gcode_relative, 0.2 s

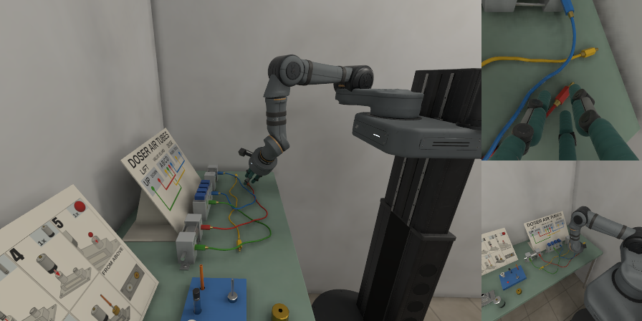R 522 -186 41, 30 -60 -74, 35 -65 67, 30. Base. Camera 540 780 477, 2 -94 -34, -100 -2 1

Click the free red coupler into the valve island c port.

G91 G1 X-2.4 Y-6.0 Z-10.5 A-0.2 B0.1 C-1.7 S20.9
